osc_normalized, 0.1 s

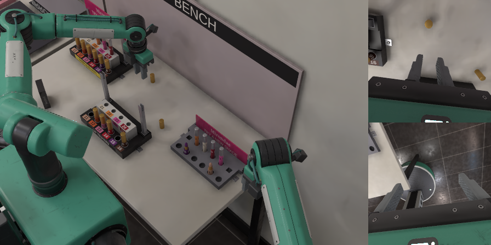R 460 -294 282, 0 0 -100, 0 -100 0, 110. L 583 427 99, -1 -1 -100, 7 -100 1, 27. Camera -82 -697 1434, 38 50 -78, 78 -63 -3

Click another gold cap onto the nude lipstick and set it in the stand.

[0.000, 0.000, 0.000, 0.000, 0.000, 0.000, -1.00, 0.094, 0.027, -0.050, 0.000, 0.000, 0.000, 0.51]
